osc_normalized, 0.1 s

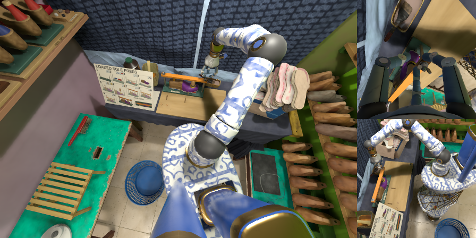R 546 -224 939, 0 1 -100, -92 40 0, 31, tips 0 -22 147, 19 12 147, -22 13 147. Base. Head -15 66. Camera -2 136 1569, 39 -10 -91, -26 -97 0

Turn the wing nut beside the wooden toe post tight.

[-0.008, -0.010, 0.029, 0.000, -0.004, 0.331, 0.61, 0.000, 0.000, 0.000, 0.006, -0.006, 0.000, 0.008, -0.008, 0.001, 0.000, 0.000, 0.000, 0.000, 0.000]
